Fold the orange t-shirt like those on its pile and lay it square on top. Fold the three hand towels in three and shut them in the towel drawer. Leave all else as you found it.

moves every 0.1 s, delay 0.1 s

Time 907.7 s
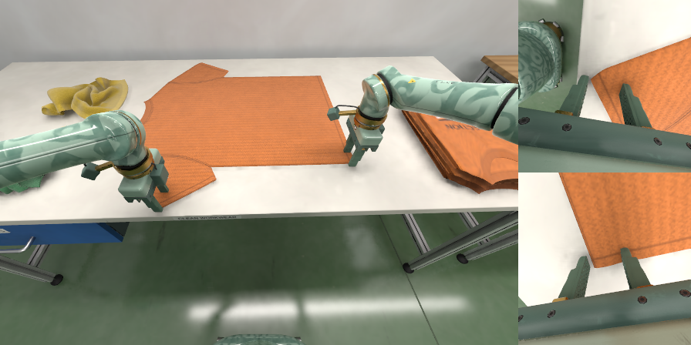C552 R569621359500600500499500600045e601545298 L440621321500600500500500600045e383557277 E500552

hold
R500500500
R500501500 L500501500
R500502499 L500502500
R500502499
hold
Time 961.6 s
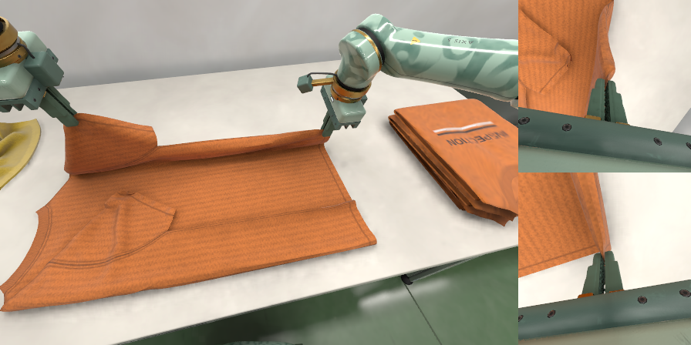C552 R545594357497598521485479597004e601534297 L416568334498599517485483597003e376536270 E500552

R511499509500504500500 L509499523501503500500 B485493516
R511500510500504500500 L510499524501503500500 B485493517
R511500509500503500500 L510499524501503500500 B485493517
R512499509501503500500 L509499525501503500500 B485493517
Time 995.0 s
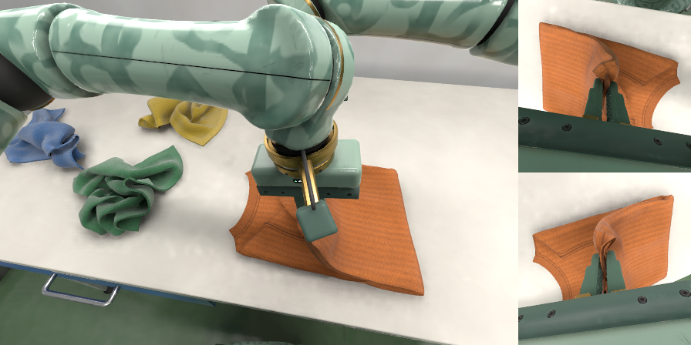C552 R529578334528596494594471481008e578521304 L521579290528596494406528520008e435531305 E500552

R488517501499500496500 L488516502499500495500
R488517501499500495500 L488517502499500496500
R488517502500500495500 L488517502499500496500
R489518502500500496500 L489518502499500495500
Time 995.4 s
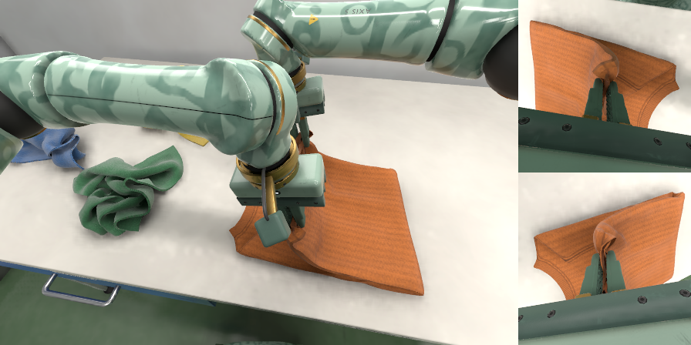C552 R524585335535593493592464481008e569525305 L516586291534594493408535519008e426540304 E500552

R489519501499500496500 L490519501499500495500
R489518501499500496500 L490519502499500496500
R489518501500500495500 L490519502499500495500
R490519501500500495500 L490518502499499495500
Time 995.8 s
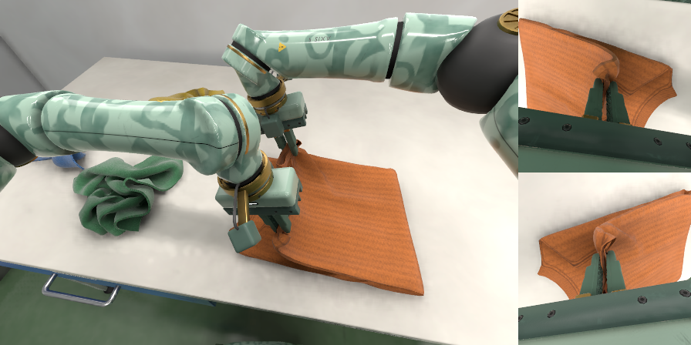C552 R520594336541591491589458481008e559530306 L511595292541591491411542519007e417550301 E500552

R490520501499500496500 L490519501499499495500
R491519501499500496500 L491519501500500496500
R495512501 L494512501500500498500
L498504500500500499500
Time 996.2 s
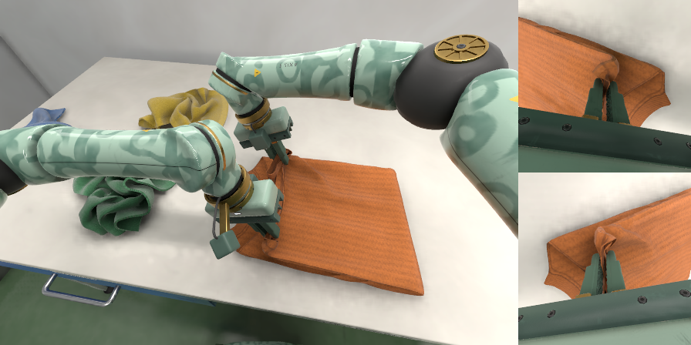C552 R516601336546588490586453482008e551535306 L508602292546588491413547518007e411558297 E500552

hold
hold
hold
R497500500 L498500500
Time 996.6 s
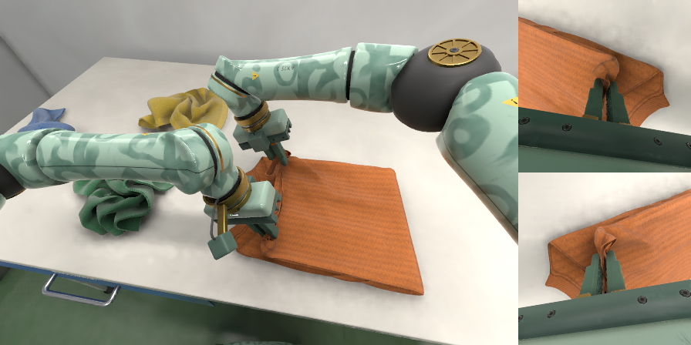C552 R516601336546588490586453482008e551535306 L508602292546588491414547518007e410558297 E500552

R495501500 L496501500
R494501500 L494501501
R495501501 L494501501
R497501500
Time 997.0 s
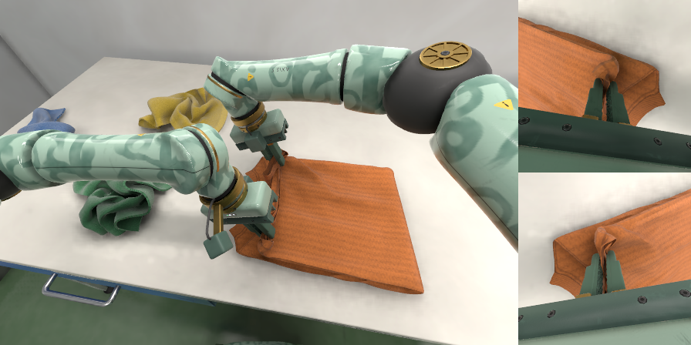C552 R514602337546588490586453482008e549536306 L506603293546588491414547518007e408559296 E500552

hold
hold
hold
R500499500500500500527 L500499499500500500527
hold
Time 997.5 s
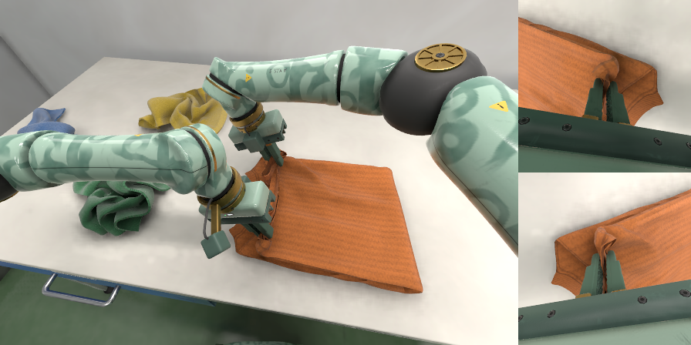C552 R514602337546588490586453482008e548536305 L505603293546588491414547518010e408559296 E500552

L500500500
L500500500
hold
hold
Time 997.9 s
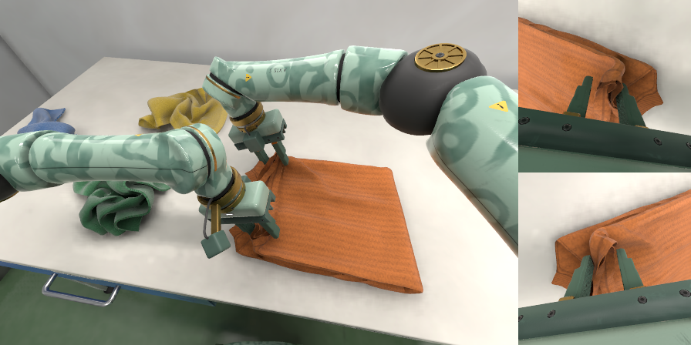C552 R514602337546588490586453482035e548536305 L505603293546588491414547518034e408559296 E500552

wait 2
R492500501501500506500 L492500501501500506500
R483500502503500512500 L483500503503500512500e504484507
R480500503503500515500 L480500503504500515500e506480508
R480499503503500515500 L480500503503500515500
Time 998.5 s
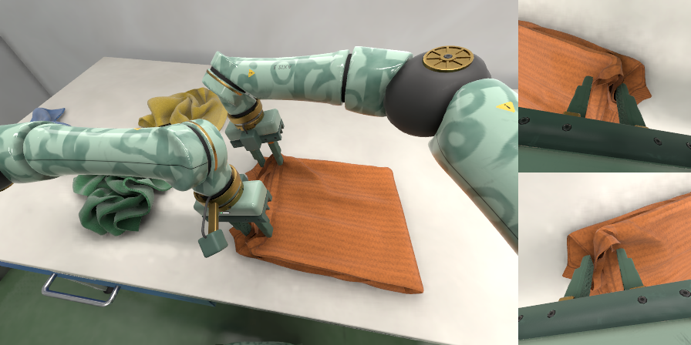C552 R508602337533594493592466481035e552537306 L500603293534594494408534519034e409553297 E500552

R480497503503500513500 L480498504502500513500
R481496503502500510500 L481497503502500510500
R481495504502500508500 L481495503502500509500
R482494503502500508500 L482494503502500508500
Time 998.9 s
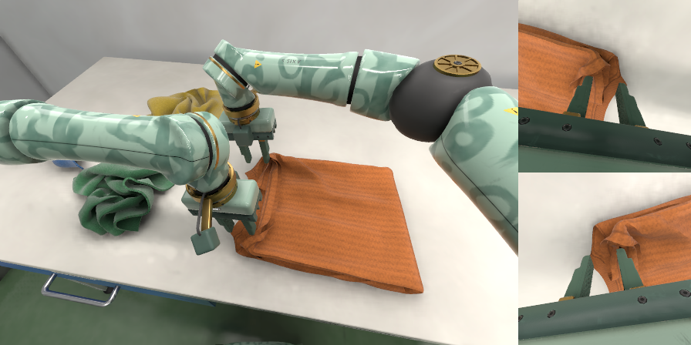C552 R500601339518598496596481480035e553539306 L492602295518598497404519520034e409545299 E500552

R488489501 L488488502501500505500
R494482500 L494483500
R497479500 L497479499
R498480500 L498481499
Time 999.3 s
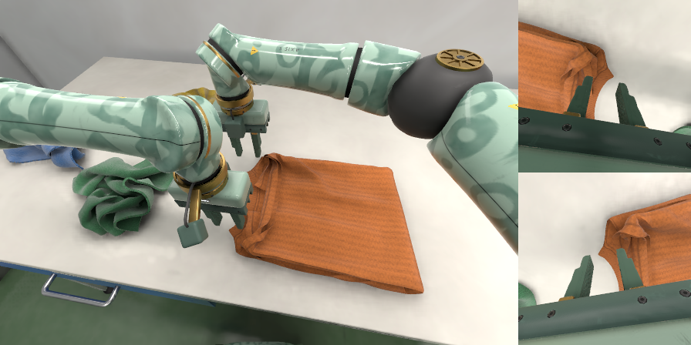C552 R496594340514599497597486480035e552536306 L488595296514599497403514520034e408538298 E500552

R499488500 L499488500
R500495500
hold
hold
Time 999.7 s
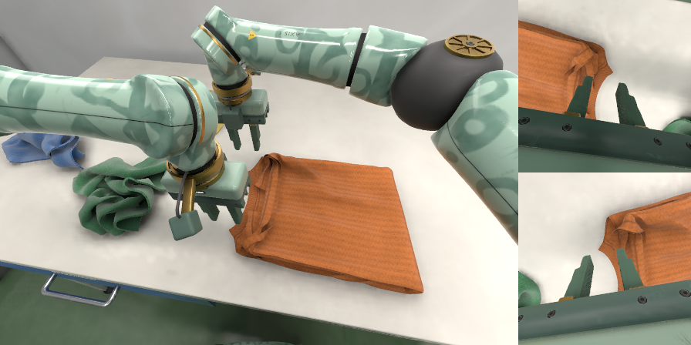C552 R496591340514599497597486480035e551534306 L488592296514599497403514520034e408536298 E500552

R511501494498500503466e520508502 L512501501503500503466
R522502489496500506500 L523503502506500505500
R529503488496500508500 L529503503507500505500e539494514
R527503488496500508500 L527503503507500505500e539495511
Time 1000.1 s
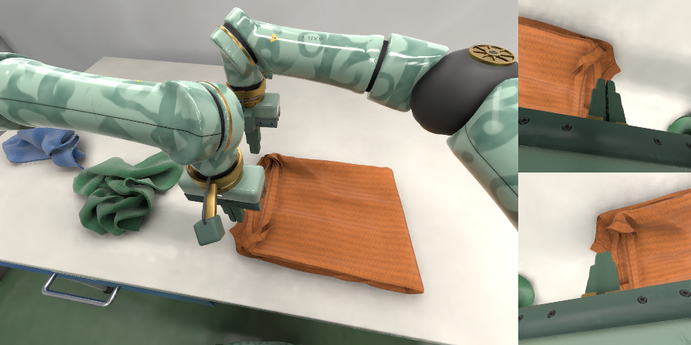C552 R503592337506600493598492480000e563538307 L495593297508600504402507521000e419534302 E500552

R525503487495501507500 L525503503507499505500
R526502487495501508500 L527503502508499504500
R527503487495500508500 L528503502508500504500
R525504488495500507500 L527504502507500505500
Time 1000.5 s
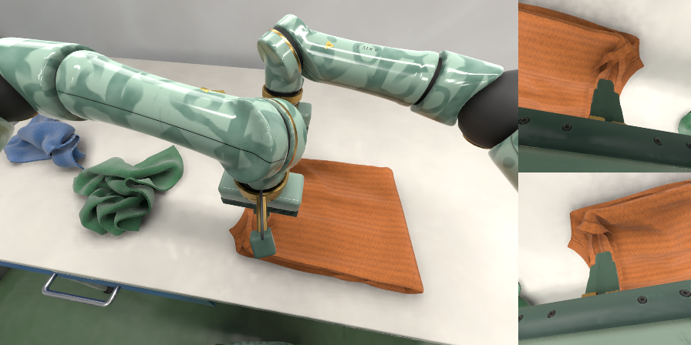C552 R515594332495599487598502480000e581543305 L507595298501599514402498520000e436530305 E500552

R519509489496500506500 L522509503506500504500
R515514491496500505500 L517515502505501503500
R512517493496500504500 L514518502504501502500
R511517494497500503500 L512518502504500502500e518514500
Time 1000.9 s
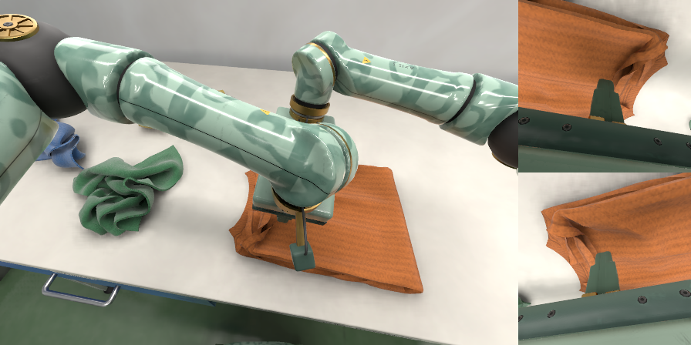C552 R522599328487597481597509480000e591549301 L515601300495598522403491521000e449531305 E500552

R505516497499500502500 L506515501503500501500
R498513501 L498512499
R491507505501500500500 L491507498499500499500
R488503507502500499500 L487503496498500500500
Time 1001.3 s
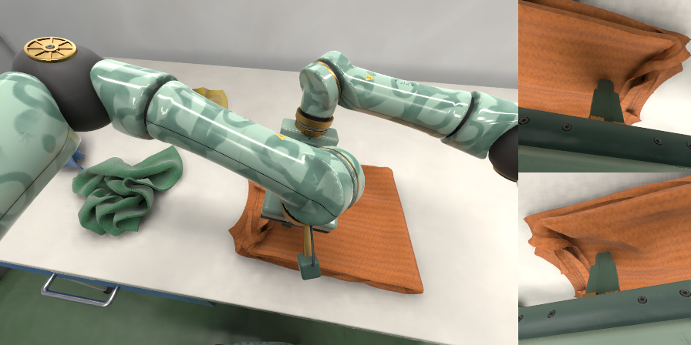C552 R522605328485597480597510480000e591552301 L515606300495597524403490520000e450535306 E500552

R487500508503500499500 L486500496497500501500
R488499508503500500500 L486500497497500501500
R488500508503500500500 L486500496497499501500
R487500508504500499500 L486500496497499501500
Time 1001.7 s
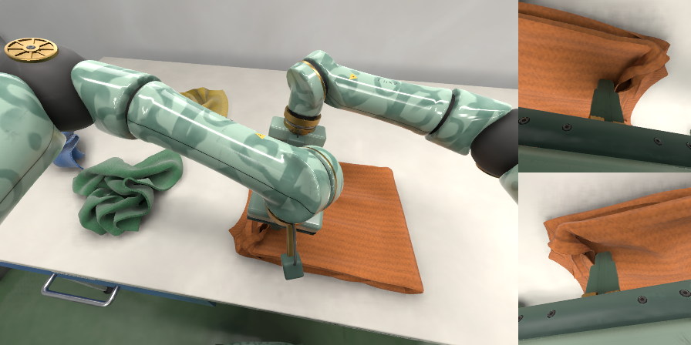C552 R516605332486598484597510480000e585552302 L509606298493598519403489520000e445535306 E500552

R487500508504501499500 L487500497497500500500
R487500508503501500500 L487500497497500500500
R487500509503500500500 L485500496497500501500
R487499510504500499500 L483500495497500501500
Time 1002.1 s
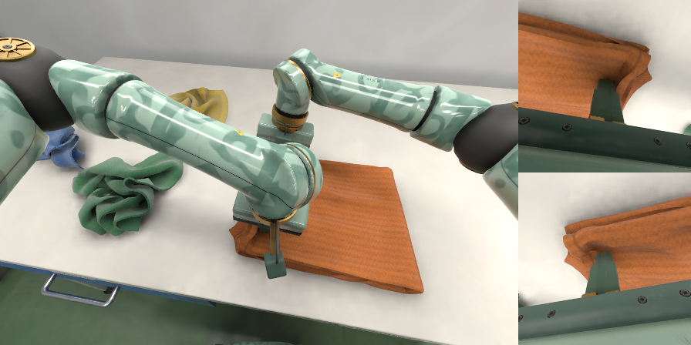C552 R511605336487599489597510480000e580551304 L503606297493599515403490521000e439535306 E500552

R486499511504501499500 L483500495497499501500
R486499511504501499500 L483500495496499501500
R486500511504500500500 L483499495496500501500e484503498
R487500511504500500500 L483499495497500501500e483503498
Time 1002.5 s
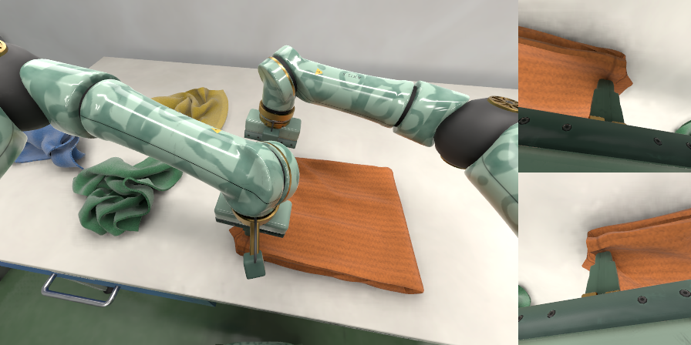C552 R505605341488599494597510480000e573550305 L496606295492599510403490520000e432535305 E500552

R487500510503500499500 L483500495497499501500
R487497509503500499500 L484498495496499501500
R488489506503501497500 L487489496496500498500
R491479502502501494500 L491480498497500496500
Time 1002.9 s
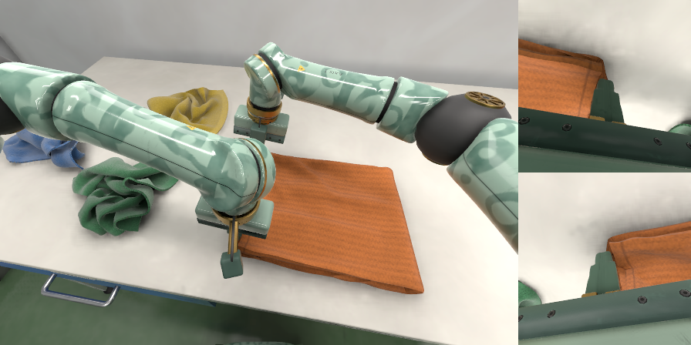C552 R500604344491600498598509480000e566548306 L489605293493600505402492520000e424535304 E500552

R493474500502500493500 L492475500497500494500
R494476499501500493500 L493476500496500494500
R496485499501500495500 L496485500
hold
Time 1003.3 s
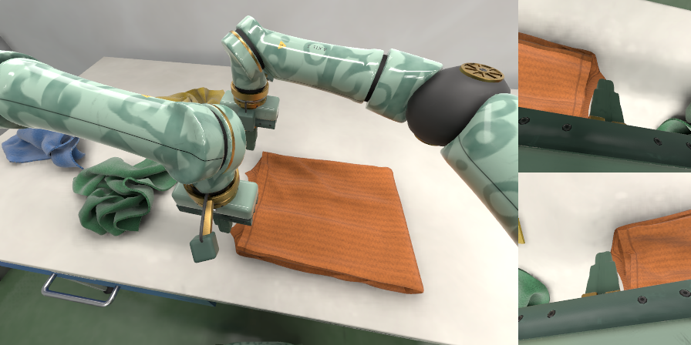C552 R497595344500600500598500480000e559540307 L487596293500600500402500520000e416531301 E500552

R501499499500500500500
L500500499
hold
hold
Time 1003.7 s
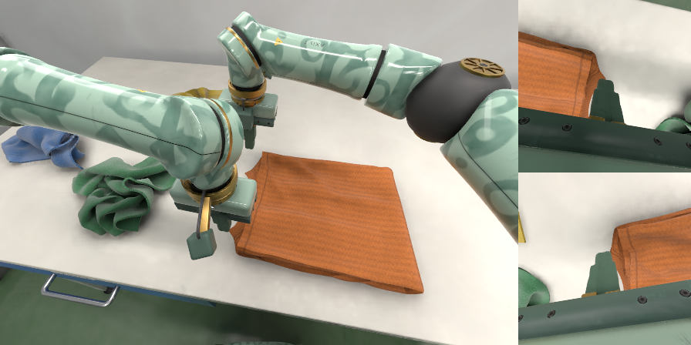C552 R497594344500600500598500480000e559540307 L486596293500600500402500520000e416531301 E500552

R500499500
hold
hold
hold
R502503496500500498540 L502502500500500498540
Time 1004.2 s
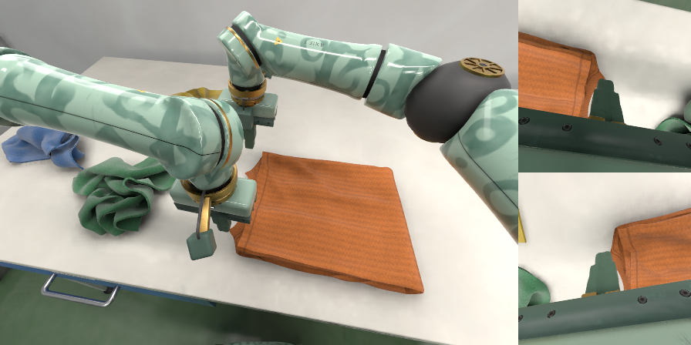C552 R497594344500600500598500480000e559540307 L486596293500600500402500520000e415531301 E500552

R504506492499500496540 L505505502499500496540
R505508489499500495540 L508508503499500495540
R506509488499500494532 L509509503499500494529
R507509487498500494500 L510509503499500494500
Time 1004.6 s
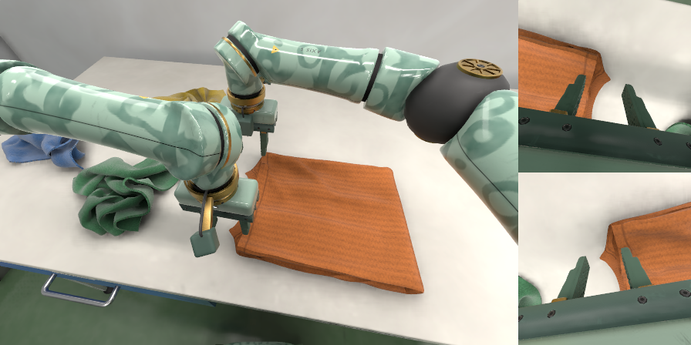C552 R499598340507600499598493479069e559540307 L489599294507600499402507520069e414536301 E500552

R506509487498500494500 L509509503499500494500e496520498
R505508489499500495500 L509508502499500494500
R504506491499500496500 L507506502499500495500
R503504494499500497500 L504503501
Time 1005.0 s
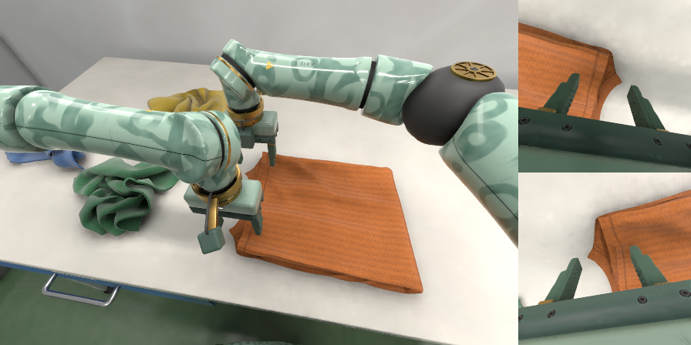C552 R501602336514599497597486480069e559541307 L493603296514599497403515520069e413543300 E500552

hold
hold
hold
hold
R500504499500500500505 L501504500500500500505
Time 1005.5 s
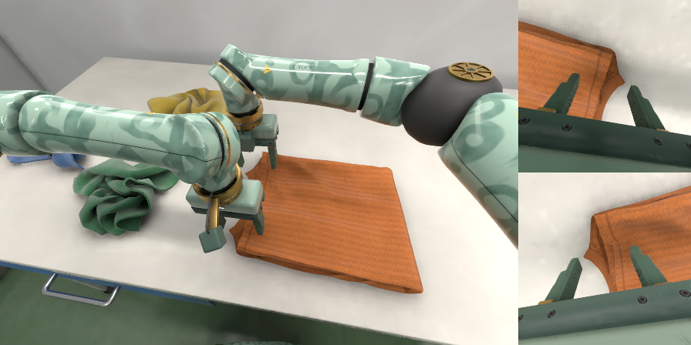C552 R502602336515599496597484480069e558541307 L493603296515599497403515520069e413544300 E500552

R500508498 L501508499
R501511498 L501511499
R501512499501500501500 L501512499
R501511499 L501512499
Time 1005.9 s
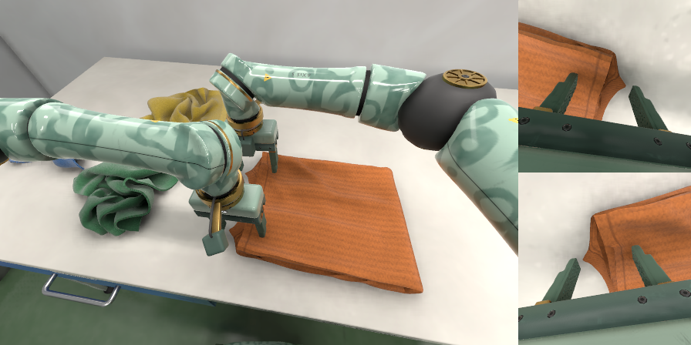C552 R502607335515599497597485480074e559544307 L494608296515599497403515520074e413547300 E500552

R501510499 L501510499
R500506499
hold
R500500499
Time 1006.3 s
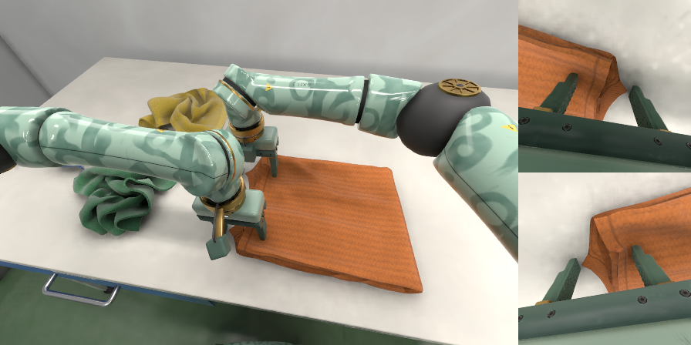C552 R502609335515599497597485479074e559546307 L494610296515599497403515521074e414549300 E500552

L500501500500500500500
R500500499499499500497 L500501500500500500497
hold
R500500500500500500497
L501501500500500500497
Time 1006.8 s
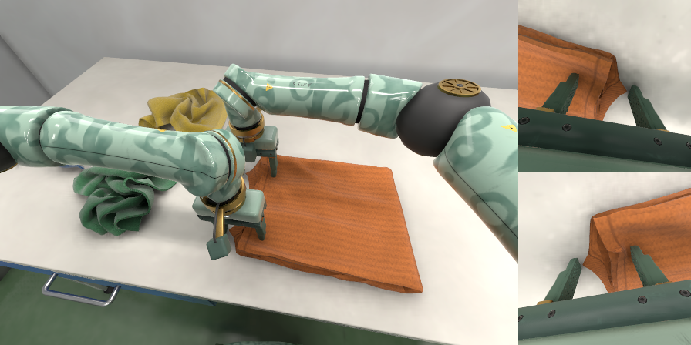C552 R502609335514599497597485480068e559546307 L494610296514599497403514520071e414548300 E500552

R500500500500500500497
L501501499500500499497
R500500499500500500497
L500500499500500499497
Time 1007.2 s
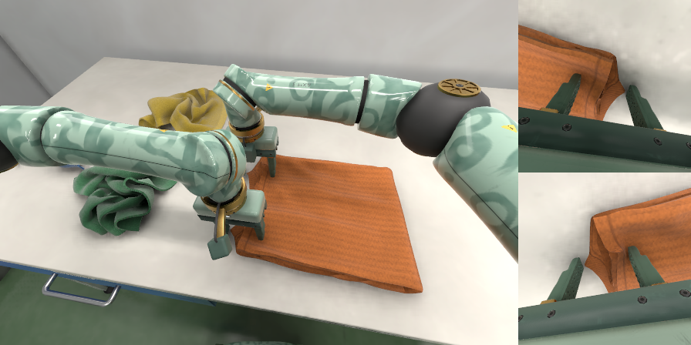C552 R502609335514599497597485480062e559546307 L494610296514599497403514520065e414548300 E500552

R500499500500500500497
L500500500500500500497
R500499499500500500497
L500500500500500500497
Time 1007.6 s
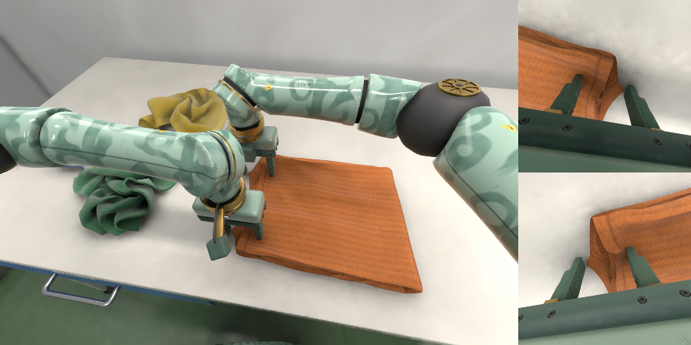C552 R502609335515599497597485480056e559546307 L494610296514599497403515521059e414549300 E500552

R500500500500500500497
R500500500 L500500499500500500497
R500500500500500500497
L500500500500500500497
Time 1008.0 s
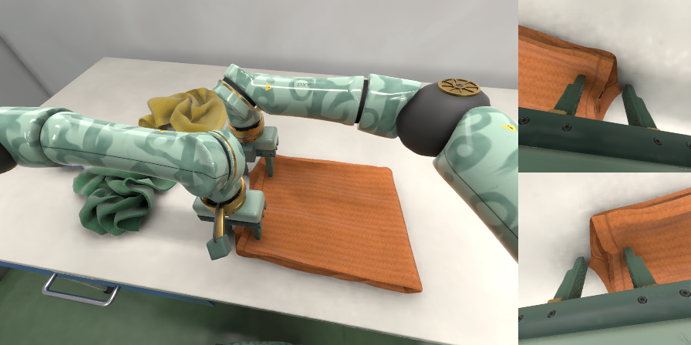C552 R502609335515599497597485480051e559546307 L494610296514599497403515520054e414549300 E500552

R500500499500500500497
L500500500500500500497
R500499500500500500497
R500499500 L500500499501500500497
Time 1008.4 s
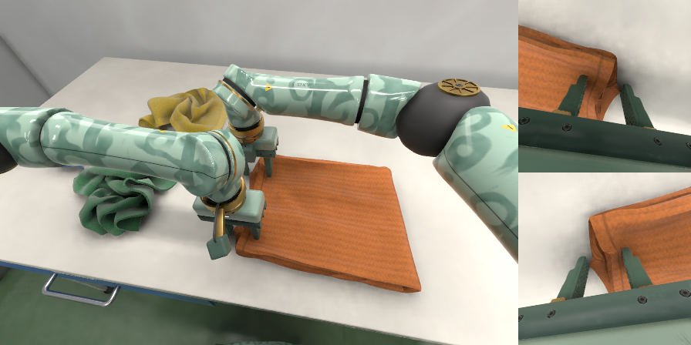C552 R502609335515599497597485480045e559546307 L494610296515599497403515521048e414549300 E500552

R500500500500500500497
L500500500500500500497
R500500499501500500497
L500500499500500500497
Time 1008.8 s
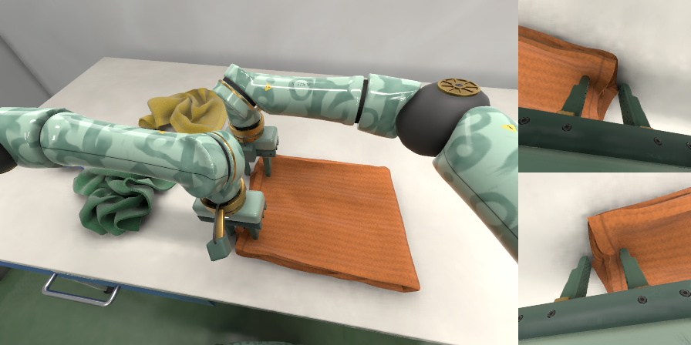C552 R502609335515599497597485480039e559546307 L494611296515599497403515521042e414549300 E500552

R500499500500500501497
L500500500500500500497
R500500500500500500497 L500500500
L500500499500500500497
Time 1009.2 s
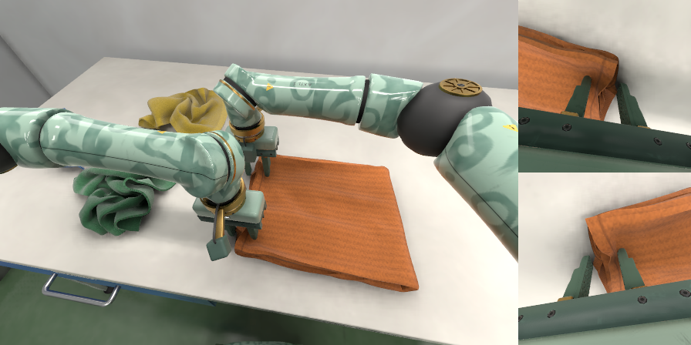C552 R502609335514599497597485480034e559546307 L494610296515599497403515521037e414549300 E500552

R499500499500500500497
L500500500500500501497
R500500500500500500497
L500500500500500500497
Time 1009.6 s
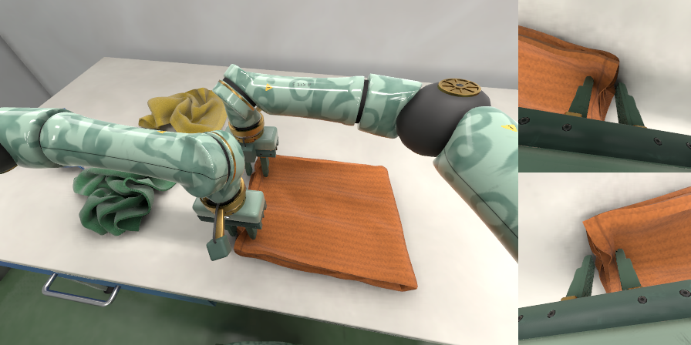C552 R502609335515599497597485480029e559546307 L494610296514599497403515520032e414549300 E500552

R500500500500500500497
L500500499500500500497
R500500499500500500497
L500500499500500500497
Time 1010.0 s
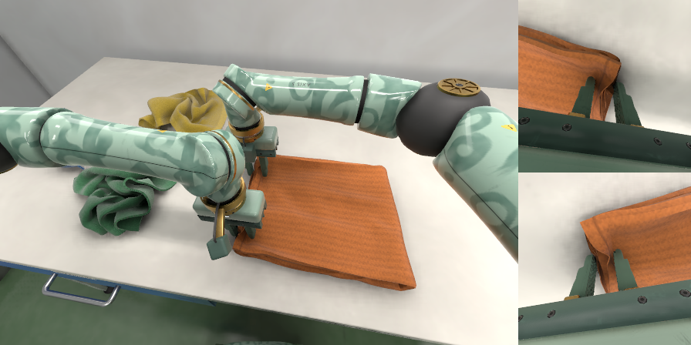C552 R502609335515599497597485480023e559546307 L494610296515599497403515520027e414549300 E500552

R500500500500500500497
L500500500500500500497
R500500500500500501497
L500501500500500500497
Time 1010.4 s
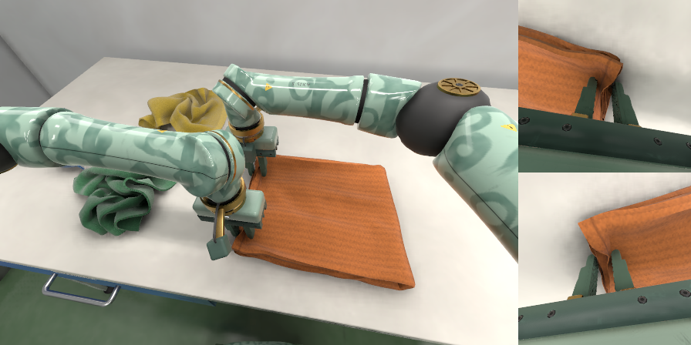C552 R502609335515599497597485480018e559546307 L494610296515599497403515520022e414549300 E500552

R500500500500500500497
L499500499500500500497
R499500500501500500497
L500501500500500501497
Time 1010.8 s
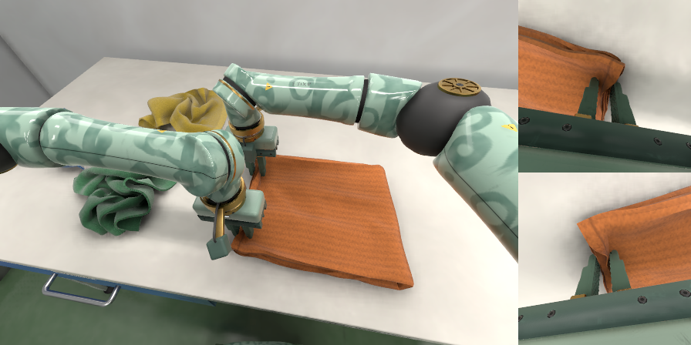C552 R502609335515599497597485480013e559546307 L494610296515599497403515520018e414549300 E500552

R500501499500500500497
L500501500500500500497
R500501500500500500497
L499501499500500500497
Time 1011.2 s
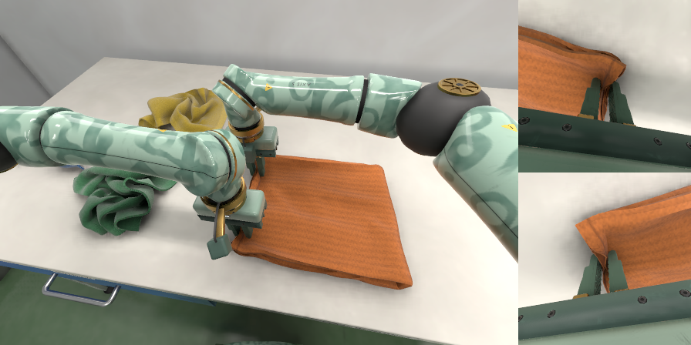C552 R502609335515599497597485480009e559546307 L494610296515599497403515521014e414549300 E500552

hold
hold
R500500500500500501495 L500501500500500501494
R500500500500500501495 L500501500500500501494
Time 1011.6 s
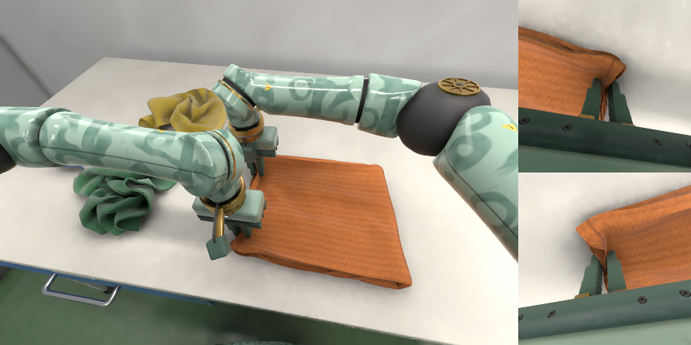C552 R502609335515599497597485480006e559546307 L494610296515599497403515521007e414548300 E500552

R500501500500500500500
hold
hold
hold
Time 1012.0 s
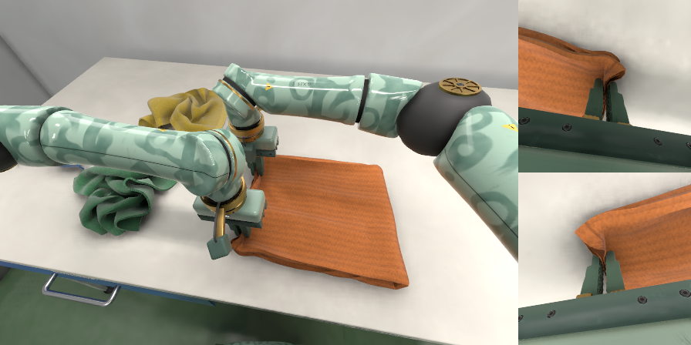C552 R502609335515599497597485480006e559546307 L494610296514599497403515521007e414548301 E500552

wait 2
R500496500 L500497499500499500500
R501491500e501498501 L500492499500499499500
R501488500500500499500 L500488499500500499500
R501488499 L501487499
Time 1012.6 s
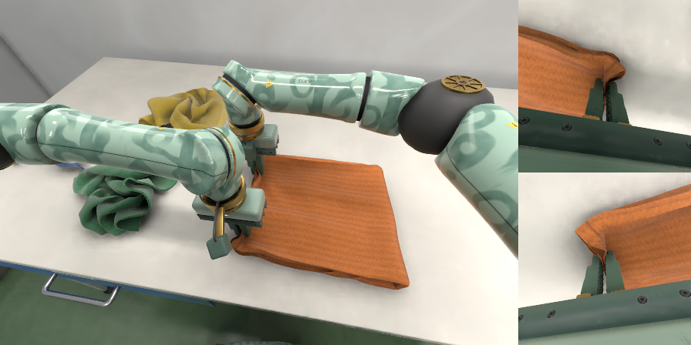C552 R502607335515599497597485480006e559544307 L494608296515599497403516520006e414546300 E500552

R501487499500500499500 L501487499
R501487499 L501488499499500499500
R501487499500500499500 L501488499
R501488499 L501488499
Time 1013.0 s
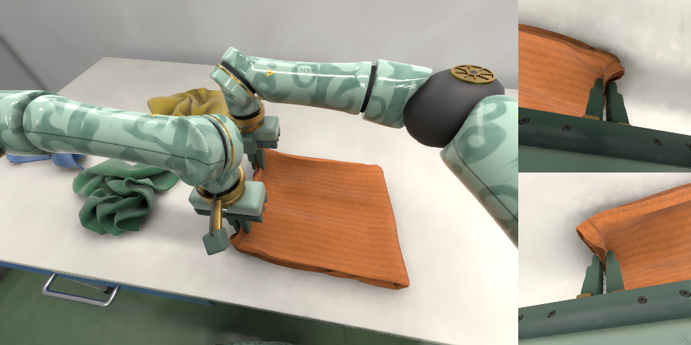C552 R503601335516599497597484480006e559541307 L494602296516599497403517520006e413543301 E500552

R501492500500500499500 L501492499
hold
hold
hold
